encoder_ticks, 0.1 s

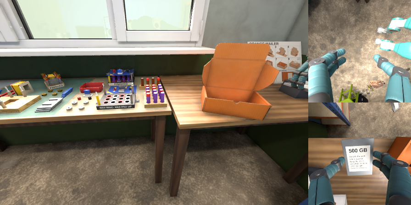R joints -13 64 66 49 49 -104 -121, 43 -814 134, -2 5 -100, 61 80 3, 66, tips 0 -44 146, 12 39 147, -12 39 146. L joints 68 51 -58 129 71 -92 93, 355 101 142, 6 -11 -99, -99 -11 -4, 67, tips 0 43 145, 12 -42 146, -12 -41 146. Torso joints 458. Base. Head -46 30. Camera 170 -64 309, 60 -62 -50, -72 -70 0
1895,2774,2803,2609,2606,870,673,66,0,-44,146,12,39,147,-12,39,146,2824,2634,1393,3512,2852,1000,3101,67,0,43,145,12,-42,146,-12,-41,146,458,0,0,2048,1527,2389

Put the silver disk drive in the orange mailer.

1896,2776,2802,2607,2606,870,672,51,0,-38,146,12,34,147,-12,34,146,2825,2633,1393,3511,2852,1000,3101,68,0,43,145,12,-42,146,-12,-42,146,458,0,15,2051,1527,2389
